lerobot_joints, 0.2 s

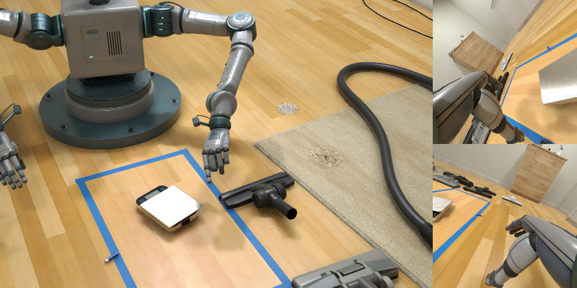R joints 158 60 -6 115 -10 0 -39, 543 -288 146, 17 35 -92, 98 8 21, 93, tips 15 -10 122, 21 103 119, 4 105 123, -13 105 119, -28 101 98. L joints 99 62 63 95 -125 -20 37, 678 253 142, 43 5 -90, -79 50 -35, 65, tips 15 10 122, 15 -103 119, 6 -37 87, -9 -31 78, -18 -32 70. Torso joints 23. Camera 1948 -43 1154, -80 19 -57, 23 97 0
{"right_j1.pos": 158.0, "right_j2.pos": 60.0, "right_j3.pos": -6.1, "right_j4.pos": 115.0, "right_j5.pos": -10.0, "right_j6.pos": -0.5, "right_j7.pos": -39.2, "right_grip.pos": 100, "right_thumb_x.pos": 14.8, "right_thumb_y.pos": -9.7, "right_thumb_z.pos": 122.0, "right_index_x.pos": 21.3, "right_index_y.pos": 103.4, "right_index_z.pos": 119.1, "right_middle_x.pos": 3.9, "right_middle_y.pos": 105.1, "right_middle_z.pos": 122.9, "right_ring_x.pos": -12.6, "right_ring_y.pos": 105.4, "right_ring_z.pos": 119.5, "right_little_x.pos": -28.4, "right_little_y.pos": 101.5, "right_little_z.pos": 98.4, "left_j1.pos": 99.2, "left_j2.pos": 61.7, "left_j3.pos": 63.5, "left_j4.pos": 94.5, "left_j5.pos": -125.0, "left_j6.pos": -20.0, "left_j7.pos": 36.6, "left_grip.pos": 70, "left_thumb_x.pos": 14.8, "left_thumb_y.pos": 10.2, "left_thumb_z.pos": 121.9, "left_index_x.pos": 15.3, "left_index_y.pos": -103.2, "left_index_z.pos": 118.6, "left_middle_x.pos": 5.8, "left_middle_y.pos": -36.6, "left_middle_z.pos": 86.8, "left_ring_x.pos": -8.9, "left_ring_y.pos": -31.2, "left_ring_z.pos": 78.4, "left_little_x.pos": -18.3, "left_little_y.pos": -32.4, "left_little_z.pos": 70.0, "t1.pos": 22.7}

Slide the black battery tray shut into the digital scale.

{"right_j1.pos": 158.3, "right_j2.pos": 59.6, "right_j3.pos": -6.3, "right_j4.pos": 115.1, "right_j5.pos": -8.5, "right_j6.pos": -0.6, "right_j7.pos": -40.2, "right_grip.pos": 100, "right_thumb_x.pos": 14.8, "right_thumb_y.pos": -9.7, "right_thumb_z.pos": 122.0, "right_index_x.pos": 21.3, "right_index_y.pos": 103.4, "right_index_z.pos": 119.1, "right_middle_x.pos": 3.9, "right_middle_y.pos": 105.1, "right_middle_z.pos": 122.9, "right_ring_x.pos": -12.6, "right_ring_y.pos": 105.3, "right_ring_z.pos": 119.5, "right_little_x.pos": -28.4, "right_little_y.pos": 101.5, "right_little_z.pos": 98.4, "left_j1.pos": 83.0, "left_j2.pos": 70.0, "left_j3.pos": 82.1, "left_j4.pos": 100.8, "left_j5.pos": -152.2, "left_j6.pos": -20.3, "left_j7.pos": 51.1, "left_grip.pos": 70, "left_thumb_x.pos": 15.3, "left_thumb_y.pos": 9.7, "left_thumb_z.pos": 121.6, "left_index_x.pos": 15.9, "left_index_y.pos": -102.3, "left_index_z.pos": 118.3, "left_middle_x.pos": 5.8, "left_middle_y.pos": -35.8, "left_middle_z.pos": 86.1, "left_ring_x.pos": -9.1, "left_ring_y.pos": -31.1, "left_ring_z.pos": 77.3, "left_little_x.pos": -18.0, "left_little_y.pos": -32.1, "left_little_z.pos": 69.8, "t1.pos": 20.3}
